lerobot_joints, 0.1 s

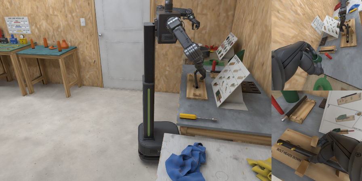R joints 30 66 -83 128 21 -45 108, 309 -145 963, -23 57 -79, 90 -18 -39, 51, tips 12 11 105, 9 81 103, 2 68 105, -11 68 102, -23 70 92. L joints 50 105 -54 114 -39 55 115, 381 355 1254, 10 -18 -98, -49 85 -21, 18, tips 14 -18 91, 14 -61 92, 5 -37 62, -8 -34 55, -18 -32 50. Torso joints 926. Base. Camera -187 -1734 1595, -2 90 -43, 100 1 -3
{"right_j1.pos": 30.1, "right_j2.pos": 65.6, "right_j3.pos": -82.6, "right_j4.pos": 128.4, "right_j5.pos": 20.6, "right_j6.pos": -44.7, "right_j7.pos": 108.3, "right_grip.pos": 63, "right_thumb_x.pos": 12.4, "right_thumb_y.pos": 10.9, "right_thumb_z.pos": 104.7, "right_index_x.pos": 9.4, "right_index_y.pos": 80.6, "right_index_z.pos": 103.3, "right_middle_x.pos": 2.1, "right_middle_y.pos": 67.7, "right_middle_z.pos": 105.4, "right_ring_x.pos": -10.6, "right_ring_y.pos": 68.3, "right_ring_z.pos": 102.3, "right_little_x.pos": -23.3, "right_little_y.pos": 69.8, "right_little_z.pos": 91.7, "left_j1.pos": 50.0, "left_j2.pos": 105.1, "left_j3.pos": -54.1, "left_j4.pos": 114.4, "left_j5.pos": -38.7, "left_j6.pos": 54.8, "left_j7.pos": 115.0, "left_grip.pos": 23, "left_thumb_x.pos": 13.7, "left_thumb_y.pos": -17.9, "left_thumb_z.pos": 90.6, "left_index_x.pos": 14.0, "left_index_y.pos": -61.1, "left_index_z.pos": 91.6, "left_middle_x.pos": 5.2, "left_middle_y.pos": -36.8, "left_middle_z.pos": 61.8, "left_ring_x.pos": -8.2, "left_ring_y.pos": -33.6, "left_ring_z.pos": 55.4, "left_little_x.pos": -18.1, "left_little_y.pos": -32.5, "left_little_z.pos": 49.8, "t1.pos": 926.1, "forward.pos": 0.0, "left.pos": 0.0, "turn_left.pos": 0.0}

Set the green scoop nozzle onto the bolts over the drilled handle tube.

{"right_j1.pos": 25.6, "right_j2.pos": 57.6, "right_j3.pos": -80.8, "right_j4.pos": 131.6, "right_j5.pos": 4.4, "right_j6.pos": -53.8, "right_j7.pos": 113.5, "right_grip.pos": 48, "right_thumb_x.pos": 12.5, "right_thumb_y.pos": 10.6, "right_thumb_z.pos": 104.7, "right_index_x.pos": 21.4, "right_index_y.pos": 75.5, "right_index_z.pos": 104.3, "right_middle_x.pos": 3.7, "right_middle_y.pos": 67.3, "right_middle_z.pos": 105.4, "right_ring_x.pos": -10.6, "right_ring_y.pos": 68.4, "right_ring_z.pos": 101.7, "right_little_x.pos": -23.4, "right_little_y.pos": 70.0, "right_little_z.pos": 91.7, "left_j1.pos": 50.1, "left_j2.pos": 104.7, "left_j3.pos": -55.1, "left_j4.pos": 112.4, "left_j5.pos": -37.7, "left_j6.pos": 55.7, "left_j7.pos": 113.0, "left_grip.pos": 23, "left_thumb_x.pos": 14.3, "left_thumb_y.pos": -17.9, "left_thumb_z.pos": 90.4, "left_index_x.pos": 14.0, "left_index_y.pos": -61.1, "left_index_z.pos": 91.7, "left_middle_x.pos": 5.2, "left_middle_y.pos": -37.1, "left_middle_z.pos": 61.5, "left_ring_x.pos": -8.2, "left_ring_y.pos": -33.8, "left_ring_z.pos": 55.0, "left_little_x.pos": -17.9, "left_little_y.pos": -32.4, "left_little_z.pos": 49.7, "t1.pos": 926.5, "forward.pos": -0.3, "left.pos": -0.5, "turn_left.pos": -0.1}
